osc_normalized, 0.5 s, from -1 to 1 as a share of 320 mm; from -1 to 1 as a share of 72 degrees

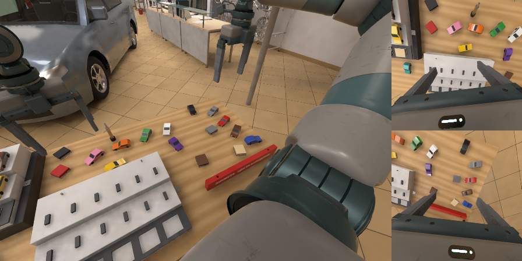R 445 -569 338, 5 4 -100, -10 -99 -5, 128. L 602 -8 266, 0 0 -100, 0 -100 0, 128. Base. Head -44 44. Camera 114 -60 602, 51 -50 -70, -70 -72 0

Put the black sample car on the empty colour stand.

[0.010, -0.223, -0.150, 0.073, -0.043, -0.144, -1.00, 0.000, 0.000, 0.000, 0.000, 0.000, 0.000, -1.00, 0.000, 0.000, 0.000, 0.000, 0.000]
